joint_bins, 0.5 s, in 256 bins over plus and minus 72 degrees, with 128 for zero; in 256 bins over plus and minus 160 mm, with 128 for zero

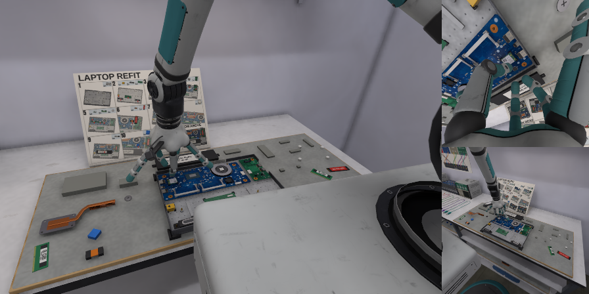R joints -21 48 101 -7 23 24, 591 197 73, 14 0 -99, 99 6 14, 27, tips 0 -23 147, 112 -36 129, 13 17 147, -12 17 147, -108 -35 133. Torso joints 778. Base. Camera -2 248 501, 81 -27 -52, -29 -96 5

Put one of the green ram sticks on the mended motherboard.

131 124 132 127 128 130 52 128 126 128 128 128 128 130 130 128 126 129 128 128 128 128 128 128 128 128
